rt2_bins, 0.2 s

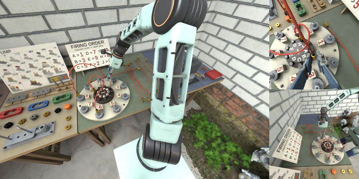R 541 85 120, 8 48 -87, 99 -17 0, 16. Base. Camera -9 105 591, 60 -25 -76, -38 -92 0

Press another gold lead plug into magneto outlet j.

0 124 150 127 157 122 113 255 128 128 128
